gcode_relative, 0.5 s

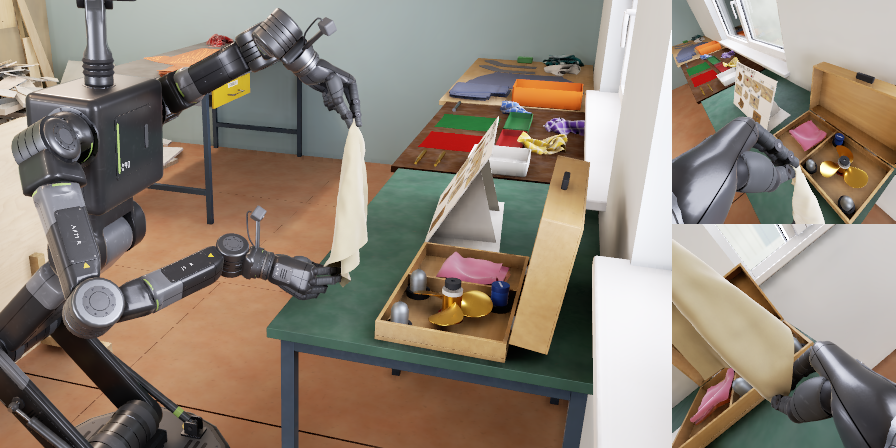R 554 -35 887, 64 71 -30, 74 -67 0, 0, tips 15 37 125, 24 48 125, 8 48 126, -10 43 56, -22 42 51. L 576 -20 1211, 40 -17 -90, -38 -92 1, 0, tips 16 -43 125, 26 -50 126, 8 -49 126, -10 -43 56, -22 -42 51. Base. Camera 930 -1431 1556, -24 90 -36, 96 27 2

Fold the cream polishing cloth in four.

T1 G91 G1 X-0.1 Y-12.5 Z2.4 A-1.5 B1.3 C2.5 S0.0
T2 G91 G1 X-3.1 Y4.6 Z-0.9 A0.2 B-0.3 C-3.7 S0.0
